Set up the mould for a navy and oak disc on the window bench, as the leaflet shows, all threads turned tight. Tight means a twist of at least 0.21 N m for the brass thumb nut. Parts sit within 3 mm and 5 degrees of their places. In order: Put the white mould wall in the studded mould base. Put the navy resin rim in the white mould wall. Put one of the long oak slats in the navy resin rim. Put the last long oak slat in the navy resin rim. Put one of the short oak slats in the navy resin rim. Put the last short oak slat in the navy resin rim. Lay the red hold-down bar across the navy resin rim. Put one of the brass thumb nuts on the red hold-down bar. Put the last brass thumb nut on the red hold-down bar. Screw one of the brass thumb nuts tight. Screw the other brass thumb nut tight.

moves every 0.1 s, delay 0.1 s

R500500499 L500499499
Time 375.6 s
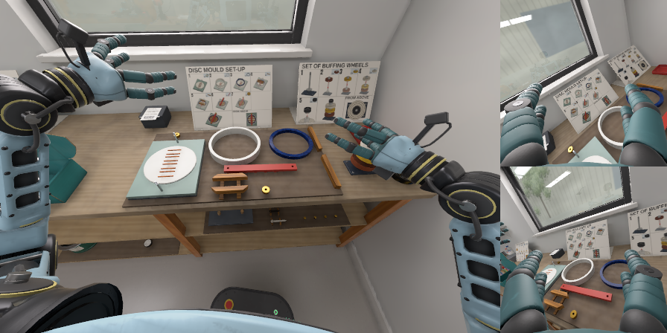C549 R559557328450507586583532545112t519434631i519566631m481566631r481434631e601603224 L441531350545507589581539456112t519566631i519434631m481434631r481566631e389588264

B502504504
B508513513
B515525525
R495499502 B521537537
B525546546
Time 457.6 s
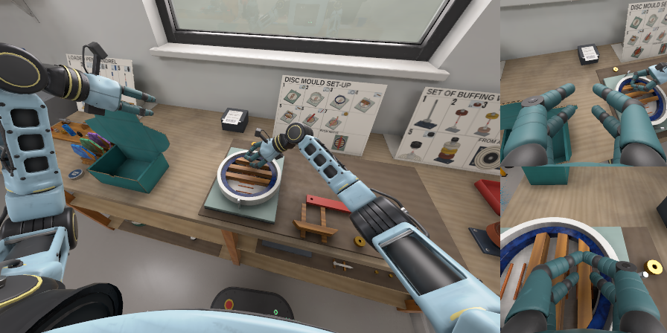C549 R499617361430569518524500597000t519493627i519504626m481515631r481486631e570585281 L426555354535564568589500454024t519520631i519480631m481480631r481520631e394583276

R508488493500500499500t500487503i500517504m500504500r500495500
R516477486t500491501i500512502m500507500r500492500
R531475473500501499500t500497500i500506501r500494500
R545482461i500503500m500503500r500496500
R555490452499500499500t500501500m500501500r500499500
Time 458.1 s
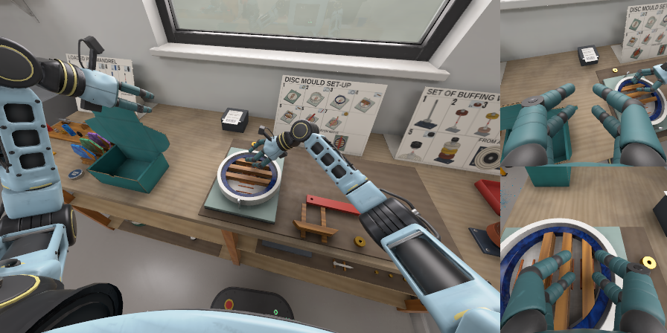C549 R503612358431570519525499597033t519475631i519524631m481522631r481478631e576585280 L426553354535564568589500454024t519520631i519480631m481480631r481520631e394582277

R559496448i500499500
R560498447498499498500
R559500448t500501500 L500499499
R552500454t500501500i500499500
R543500462499499499500
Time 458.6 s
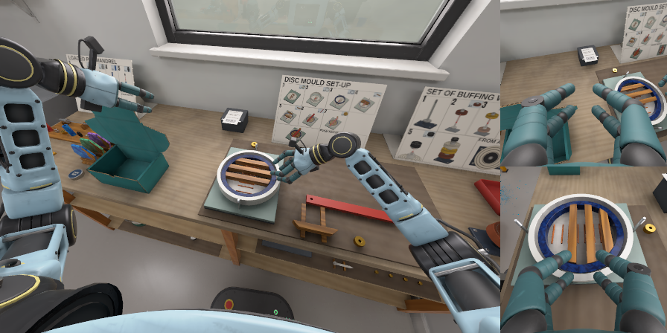C549 R526610338432571519526499597032t519476631i519524631m481523631r481477631e599589262 L426553354535564568589500454024t519520631i519480631m481480631r481520631e394582277

R528500475499499499500t500501500i500499500
Rt500501500
R505500494i500499500
hold
hold
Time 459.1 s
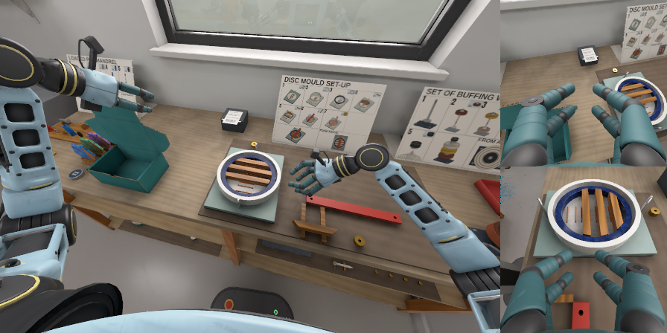C549 R537610328433572518525499597030t519477631i519523631m481523631r481477631e608588252 L426553355535564568589500454024t519520631i519480631m481480631r481520631e394582278

hold
hold
hold
L501499499
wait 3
B492501501
B477503503
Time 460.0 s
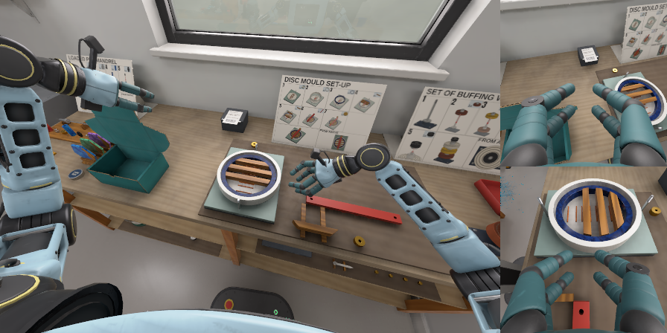C549 R537610328433572518525500597030t519477631i519523631m481523631r481477631e608588251 L426553355535564568589500454024t519520631i519480631m481480631r481520631e394582278

B463504505
B458505506
B462505506
L501501502 B476503504
hold
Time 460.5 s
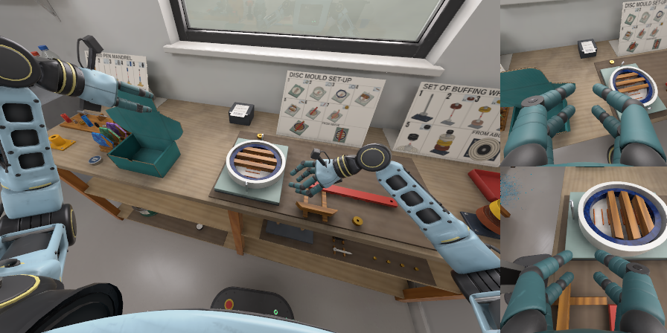C549 R537609329433572518525499597030t519477631i519523631m481523631r481477631e609588255 L426552355535563569589501454024t519520631i519480631m481480631r481520631e395582282

hold
hold
hold
hold
hold
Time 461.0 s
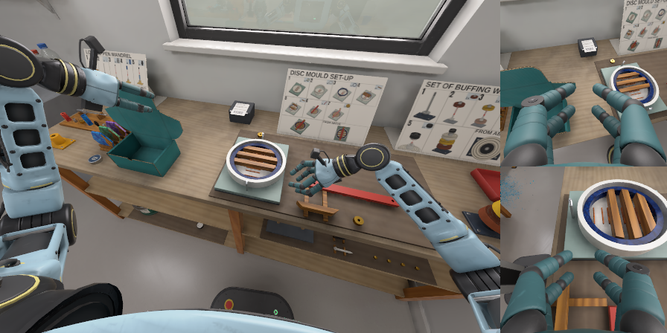C549 R537610328433572518525500597030t519477631i519523631m481523631r481477631e608588251 L426553354535564568589500454024t519520631i519480631m481480631r481520631e394582277

hold
hold
hold
hold
hold
